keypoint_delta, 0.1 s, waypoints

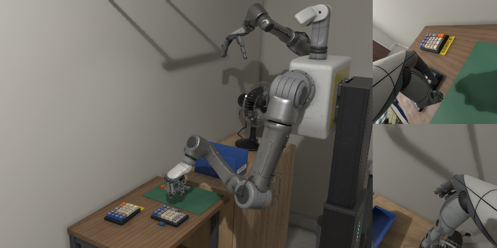R 237 265 1993, 0 100 0, -80 0 60, 104, tips 9 -10 133, 25 112 135, 7 113 135, -11 113 131. L -40 785 1511, 7 100 2, 88 -7 47, 11, tips 15 -31 134, 16 -70 135, 6 -47 81, -10 -44 71. Base. Camera 1647, 0 30 95, 100 -1 0

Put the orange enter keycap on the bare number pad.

R499500500501501500501500500t500500500i500500500m500500500r500500500 L487500556506500484489499506t500501500i500499500m500500500r500500500 B500500500
